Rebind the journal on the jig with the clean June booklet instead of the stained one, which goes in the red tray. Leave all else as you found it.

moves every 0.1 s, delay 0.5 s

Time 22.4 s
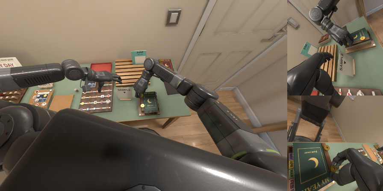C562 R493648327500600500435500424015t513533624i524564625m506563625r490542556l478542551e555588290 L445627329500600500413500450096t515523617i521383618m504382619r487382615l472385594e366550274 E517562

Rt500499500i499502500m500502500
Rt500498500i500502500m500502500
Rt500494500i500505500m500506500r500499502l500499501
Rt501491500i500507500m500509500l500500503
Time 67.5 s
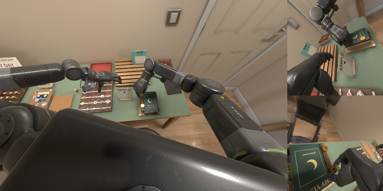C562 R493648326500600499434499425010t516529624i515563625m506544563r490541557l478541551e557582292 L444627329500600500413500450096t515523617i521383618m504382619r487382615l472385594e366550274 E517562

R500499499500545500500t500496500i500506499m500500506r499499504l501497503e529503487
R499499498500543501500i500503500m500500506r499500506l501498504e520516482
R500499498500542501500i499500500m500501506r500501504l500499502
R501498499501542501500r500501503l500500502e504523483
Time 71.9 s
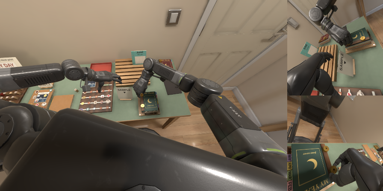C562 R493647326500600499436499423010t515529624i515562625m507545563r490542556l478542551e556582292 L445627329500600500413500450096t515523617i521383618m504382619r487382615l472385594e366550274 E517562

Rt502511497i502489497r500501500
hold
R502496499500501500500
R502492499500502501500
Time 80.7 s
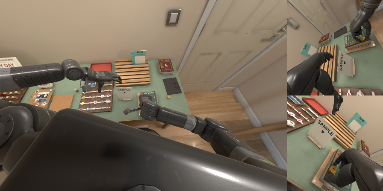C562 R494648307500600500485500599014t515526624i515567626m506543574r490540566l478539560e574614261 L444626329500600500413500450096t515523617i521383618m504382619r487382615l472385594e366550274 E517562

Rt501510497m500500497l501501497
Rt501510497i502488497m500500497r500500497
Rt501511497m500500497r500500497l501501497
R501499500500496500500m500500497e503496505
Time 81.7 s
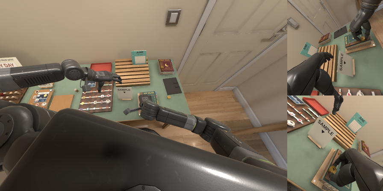C562 R494648307500600500485500599009t515529624i516563626m506544569r490540561l479540555e575613262 L444626329500600500413500450096t515523617i521383618m504382619r487382615l472385594e366551274 E517562

R502499500500456501500t500507499i502491498
R502499501500458500500t500509498i502490497r499501500e491473523
R502499500500459500500t500511497i502488496m500500499r499501499l500500499
R501500499499456500500t499509498i501489497
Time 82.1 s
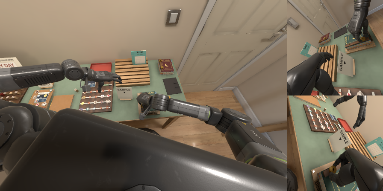C562 R494648306501600500423500564009t516529624i515563626m506544565r490541558l479540553e589599270 L444626329500600500413500450096t515523617i521383618m504382619r487382615l472385594e365550274 E517562

R501499499500451500500t500508498i501490497m500500498r500501499
R500499499500447500500t500509498i502489497r500501499l500501499
R500499500500443500500i502489497
R500499500500450500500t500505499i501493499
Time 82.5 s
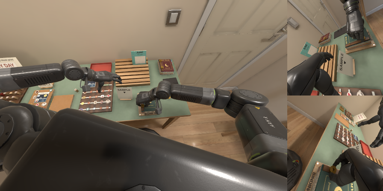C562 R494648307501600501400501505010t516529624i516563626m506545565r490542557l478541552e590583282 L444627329500600500413500450096t515523617i521383618m504382619r487382615l472385594e366550274 E517562

R501498499500472500500t500501500i500499500m500500501l500499501e473502505
R502498499500499500500t500499500i500501500r500499501e498511495
R503499499500529500500t500499500i500501500
R502499499500549500500t500498500i500502500
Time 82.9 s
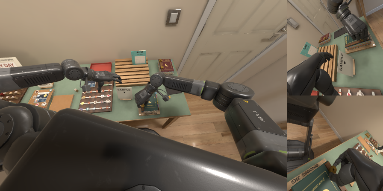C562 R494648307500600501419501441009t516529624i515563625m507545563r490543556l478541551e578582288 L444626329500600500413500450096t515523617i521383618m504382619r487382615l472385594e365550274 E517562

R502498499500556500500t500497500i500502500
R501499500500555501500t500493500i500507499m500500502r500500502l501500501
R499499500500553501500t500495500i500507499m500499505r500500504e532512475
R499499498500551501500m500498507r500499503l501498503e520529467
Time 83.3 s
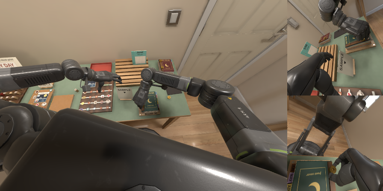C562 R495648306500600500451500413011t516528625i515564626m507544563r490543556l478541551e568583290 L445627329500600500413500450096t515523617i521383618m504382619r487382615l472385594e366550274 E517562

R499499498500551501500i500501500m500499507r500497504l501498504e509538463
R501500499500551500500m500500505r500498504
R501499500501553500500m500501503l501499503
R501500500501556500500r500500502l500500502
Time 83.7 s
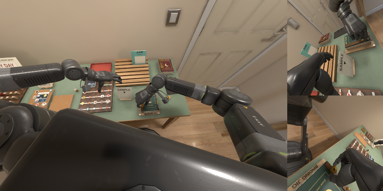C562 R494648307501600500405501469017t516525625i515568626m507545564r490542557l478541552e584588282 L444626329500600500413500450096t515523617i521383618m504382619r487382615l472385594e365550274 E517562

R500500500500558500500r500500502l500500502
R500500500500559500500t500501500m500500501r500501502l500501502e454534479
R501500499500544499500t500505500i500494500
R501500499500521499500i500490500
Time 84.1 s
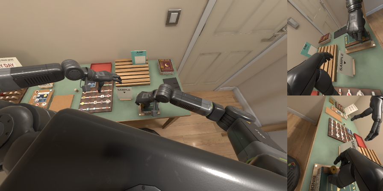C562 R494648306500600500405500532021t516522625i515573625m507543572r490540562l479539556e589600268 L444627329500600500413500450096t515523617i521383618m504382619r487382615l472385594e365550274 E517562

R502501500t500505500i500495500
R502501501500501499500t499505500i500495500
Rt500501500i500498500
Rt500505499i501493499m500500499r500500499l500500499
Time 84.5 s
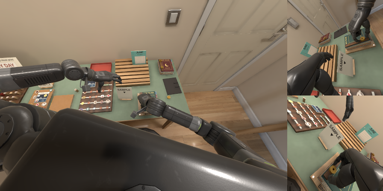C562 R494648307499600500456500590021t516522625i515573625m507544574r490540565l478539558e576616257 L444626329500600500413500450096t515523617i521383618m504382619r487382615l472385594e365551275 E517562

Rt500509497i501490497m500500497r500500497l500500497
R501500499500485500500t501511497i502489497l501500497
R501500498500462500500i501490497m500500497r500500497
R501500498499447500500t501511497i502488496m500500497r500500497l501501498e544466524
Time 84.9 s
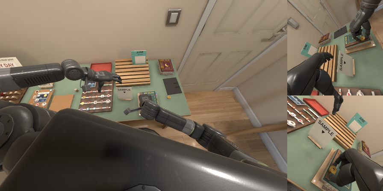C562 R494648307500600500484500599012t516528625i515565626m507543574r490541566l479539559e572618255 L444626329500600500413500450096t515523617i521383618m504382619r487382615l472385594e366550274 E517562

R501500499499442500500m500500497l501501498
R501500499499444500500m500500497r500500497l500500498
R501500499499448501500i502488497m500500497l500500498
R501499500499450501500m500500497r500501497l500500498
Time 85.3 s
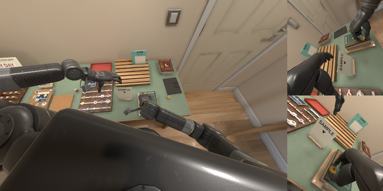C562 R494648307500600500477500597009t515530624i515563625m507544572r490540564l478539557e573617256 L444626329500600500413500450096t515523617i521383618m504382619r487382615l472385594e366550275 E517562

R502499500499451501500e493472529
R502499499500451500500m500500497r500501498l500501498
R501500499500448500500
R501500499499444500500m500501498r500501498
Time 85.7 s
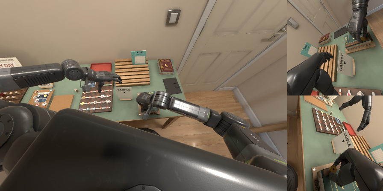C562 R494648306501600500416501554009t516530624i516563625m507544568r490540561l479540555e588602267 L444627329500600500413500450096t515523617i521383618m504382619r487382615l472385594e365550274 E517562

R501500499499442500500
R501499499500442500500t500509498i501489497
R501499499500459500500t500504499i501496499r500500501
R501498499500483500500t500499500i500501500m500499501
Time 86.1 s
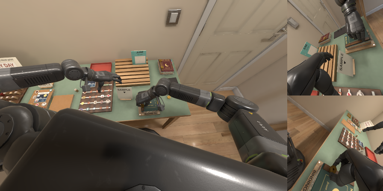C562 R494648306501600500401501487009t516530624i516563626m507544565r490541558l479540552e587590279 L444626329500600500413500450096t515523617i521383618m504382619r487382615l472385594e366550274 E517562

R502499499500515500500
R502499499500541500500t500499500i500502500e535506487
R502499499500555500500t500498500i500502500
R501498499501558500500t500496500i500505500r500499500l500500501
